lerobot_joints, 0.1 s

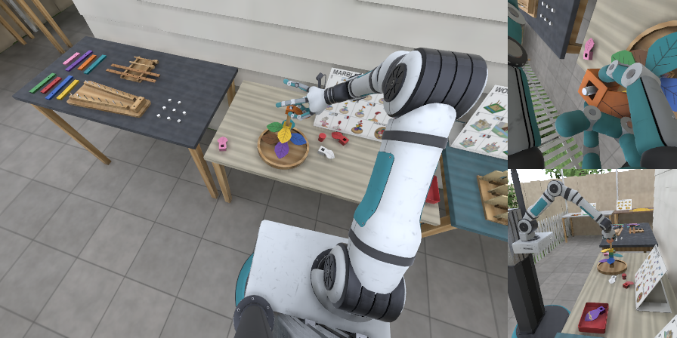R joints 0 42 93 -116 -60 -94, 663 193 1009, 9 77 -63, -58 -47 -66, 85, tips 0 -107 139, 24 -7 149, -12 -17 93, -16 18 148, -97 -32 140. Torso joints 721. Camera 7 202 1649, 47 11 -88, 23 -97 0
{"j1.pos": 0.3, "j2.pos": 41.9, "j3.pos": 92.8, "j4.pos": -116.5, "j5.pos": -59.9, "j6.pos": -93.7, "grip.pos": 54, "thumb_x.pos": 0.0, "thumb_y.pos": -106.6, "thumb_z.pos": 138.6, "index_x.pos": 23.8, "index_y.pos": -7.0, "index_z.pos": 148.5, "middle_x.pos": -12.0, "middle_y.pos": -16.8, "middle_z.pos": 92.8, "ring_x.pos": -15.6, "ring_y.pos": 18.0, "ring_z.pos": 147.6, "little_x.pos": -97.5, "little_y.pos": -31.5, "little_z.pos": 140.2, "t1.pos": 721.1}

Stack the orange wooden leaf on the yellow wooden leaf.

{"j1.pos": 0.3, "j2.pos": 45.1, "j3.pos": 92.4, "j4.pos": -115.0, "j5.pos": -58.5, "j6.pos": -96.7, "grip.pos": 44, "thumb_x.pos": 0.0, "thumb_y.pos": -106.3, "thumb_z.pos": 138.8, "index_x.pos": 10.5, "index_y.pos": 0.9, "index_z.pos": 141.5, "middle_x.pos": -11.9, "middle_y.pos": -16.8, "middle_z.pos": 92.8, "ring_x.pos": -3.0, "ring_y.pos": 7.7, "ring_z.pos": 140.5, "little_x.pos": -97.4, "little_y.pos": -31.5, "little_z.pos": 140.3, "t1.pos": 721.0}
